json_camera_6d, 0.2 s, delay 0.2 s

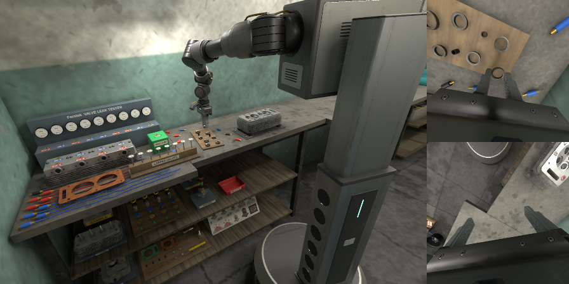R 588 -377 1184, 6 89 45, -97 -6 25, 110. L -49 -106 1307, 6 89 46, -48 -38 79, 29. Base. Camera 1341, -6 -89 -45
{"right": {"position": [0.588, -0.377, 1.184], "rotation": [-0.246, 0.450, -0.858, -0.967, -0.058, 0.247], "gripper": 0.110}, "left": {"position": [-0.049, -0.106, 1.307], "rotation": [-0.873, 0.272, -0.404, -0.483, -0.377, 0.790], "gripper": 0.029}, "base": [0.000, 0.000, 0.000]}

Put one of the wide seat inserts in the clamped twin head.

{"right": {"position": [0.588, -0.377, 1.184], "rotation": [-0.246, 0.450, -0.858, -0.967, -0.058, 0.247], "gripper": 0.110}, "left": {"position": [0.011, -0.151, 1.273], "rotation": [-0.873, 0.272, -0.405, -0.486, -0.411, 0.772], "gripper": 0.023}, "base": [0.000, 0.000, 0.000]}
